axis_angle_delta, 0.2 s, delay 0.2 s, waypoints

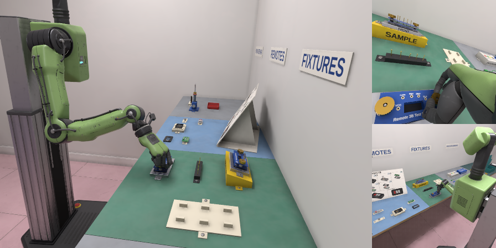R 534 -305 27, 8 10 -99, 77 -64 0, 6, tips 24 32 106, 19 61 107, 7 45 63, -10 43 56. Base. Camera 646 -1129 475, -3 95 -31, 100 4 4

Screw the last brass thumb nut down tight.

position: -0.1 -0.2 0.0; rotation: -0.20 -0.18 -0.96 0.1; gripper: 0.6; thumb: 0.0 -0.2 0.1; index: 0.0 0.0 0.0; middle: 0.0 -0.1 0.1; ring: 0.0 0.0 0.0
base: 0.0 0.0 0.0
